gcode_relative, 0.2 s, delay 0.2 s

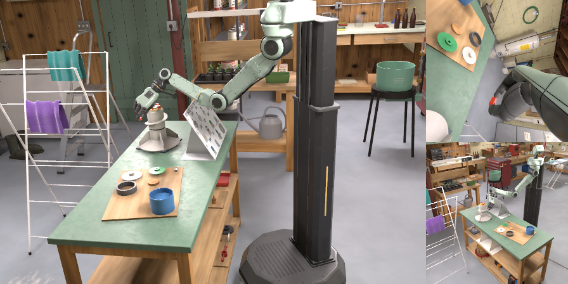R 672 -447 239, 40 -40 -83, 71 71 1, 10, tips 20 35 149, 21 76 150, 9 53 78, -13 51 69. Base. Camera 888 1737 982, -25 -89 -39, -95 30 -7

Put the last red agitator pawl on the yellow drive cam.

G91 G1 X-19.3 Y-38.2 Z27.1 A0.3 B0.0 C-1.2 S0.0
